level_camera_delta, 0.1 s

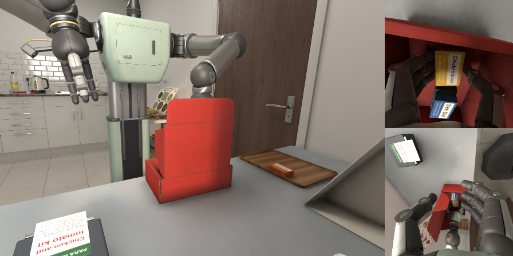R -263 42 509, 25 96 -11, -43 21 88, 45, tips 0 -32 144, 23 31 146, 0 31 146, -23 31 146. L 41 299 629, 4 100 -5, 53 -7 -84, 54, tips 0 37 145, 23 -35 147, 0 -35 146, -23 -35 146. Base. Camera 1146, 1 22 97, 100 -3 0

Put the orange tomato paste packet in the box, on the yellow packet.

R500500500500500500501t500500500i500500500m500500500 L500478500500500500501t500501500i500500500m500500500r500500500 B500500500
